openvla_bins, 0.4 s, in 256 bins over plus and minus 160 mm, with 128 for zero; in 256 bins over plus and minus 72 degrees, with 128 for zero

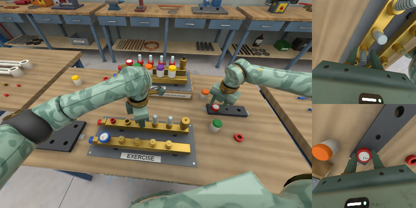R 305 14 601, -1 64 76, 69 56 -46, 40. L -60 67 491, -2 64 77, 24 75 -61, 37. Base. Head -14 50. Camera 1381, 0 -64 -77

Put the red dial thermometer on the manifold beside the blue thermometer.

128 123 123 128 128 128 73 127 123 121 129 126 125 85 128 128 128 128 128
